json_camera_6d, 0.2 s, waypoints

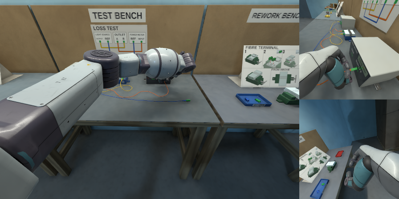R 635 5 274, 6 8 100, 100 4 -6, 9, tips 24 37 133, 26 79 135, 9 54 92. L 107 -135 885, 9 33 94, 99 -11 -6, 0, tips 23 -47 134, 27 -68 135, 9 -56 79. Base. Camera 447, 0 -82 -58
{"right": {"position": [0.635, 0.005, 0.274], "rotation": [0.045, -0.996, 0.074, 0.997, 0.041, -0.062], "gripper": 0.009, "thumb": [0.024, 0.037, 0.133], "index": [0.026, 0.079, 0.135], "middle": [0.009, 0.054, 0.092]}, "left": {"position": [0.107, -0.135, 0.885], "rotation": [-0.081, -0.939, 0.333, 0.992, -0.107, -0.060], "gripper": 0.000, "thumb": [0.023, -0.047, 0.134], "index": [0.027, -0.068, 0.135], "middle": [0.009, -0.056, 0.079]}, "base": [0.000, 0.000, 0.000]}

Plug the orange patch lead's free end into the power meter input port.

{"right": {"position": [0.636, 0.005, 0.274], "rotation": [0.046, -0.996, 0.075, 0.997, 0.041, -0.062], "gripper": 0.009, "thumb": [0.024, 0.037, 0.133], "index": [0.026, 0.079, 0.135], "middle": [0.009, 0.054, 0.092]}, "left": {"position": [0.107, -0.131, 0.878], "rotation": [-0.079, -0.943, 0.324, 0.993, -0.103, -0.059], "gripper": 0.000, "thumb": [0.026, -0.054, 0.130], "index": [0.028, -0.063, 0.132], "middle": [0.009, -0.056, 0.078]}, "base": [0.000, 0.000, 0.000]}
